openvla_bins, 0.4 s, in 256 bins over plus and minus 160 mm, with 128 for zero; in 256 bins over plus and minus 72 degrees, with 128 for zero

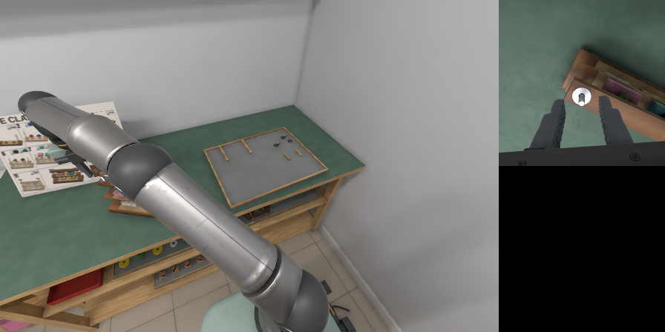R -487 16 622, 0 68 73, 92 -29 27, 36. Base. Camera 1393, 0 -70 -72

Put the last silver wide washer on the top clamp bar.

128 120 120 128 128 128 83 128 128 128
